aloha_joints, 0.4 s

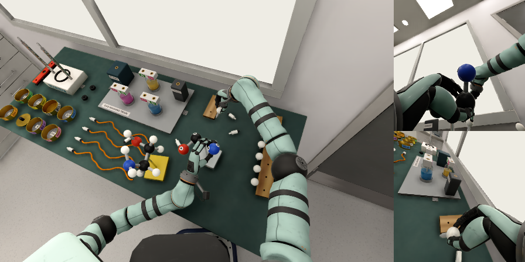R joints 63 33 -34 55 91 -79 26, 642 -168 99, -21 23 -95, 92 37 -12, 17, tips 13 22 105, 18 52 105, 3 51 106. L joints 32 12 -63 96 -68 -54 147, 452 -121 144, 68 -70 -23, -49 -20 -85, 32, tips 13 -16 104, 17 -62 105, 3 -60 105. Torso joints 290. Base. Camera 148 -155 850, 46 10 -88, -2 -99 -13
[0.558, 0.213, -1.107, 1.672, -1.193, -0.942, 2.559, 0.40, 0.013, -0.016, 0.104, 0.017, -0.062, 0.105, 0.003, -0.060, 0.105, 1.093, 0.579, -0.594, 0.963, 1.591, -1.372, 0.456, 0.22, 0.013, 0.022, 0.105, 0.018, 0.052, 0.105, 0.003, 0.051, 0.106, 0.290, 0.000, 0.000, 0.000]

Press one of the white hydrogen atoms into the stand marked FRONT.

[0.558, 0.214, -1.106, 1.673, -1.188, -0.939, 2.558, 0.22, 0.016, -0.032, 0.101, 0.016, -0.051, 0.103, 0.004, -0.056, 0.104, 1.097, 0.554, -0.471, 0.794, 1.889, -1.518, 0.386, 0.03, 0.014, 0.038, 0.100, 0.017, 0.043, 0.102, 0.004, 0.044, 0.103, 0.290, 0.000, 0.000, 0.000]
